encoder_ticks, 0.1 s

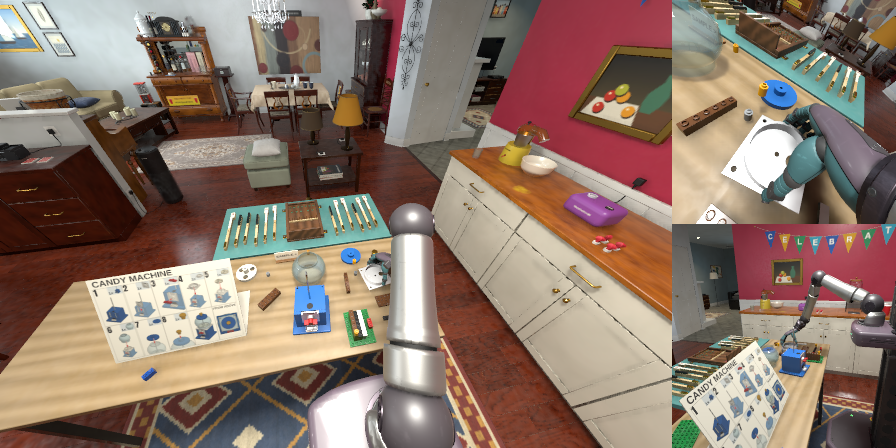R joints 20 67 -17 85 -86 -50 69, 586 -156 31, -1 30 -95, 97 22 6, 96, tips 12 -18 120, 21 93 126, 4 93 125, -13 93 122, -28 90 109. Torso joints 755. Base. Camera 26 135 853, 73 -15 -66, -20 -98 0
2271,2806,1856,3018,1066,1480,2837,96,12,-18,120,21,93,126,4,93,125,-13,93,122,-28,90,109,755,0,0,2048

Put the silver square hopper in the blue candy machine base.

2255,2736,1853,3088,1110,1521,2839,82,8,-5,122,21,73,126,4,79,125,-12,86,122,-28,90,109,755,0,0,2048
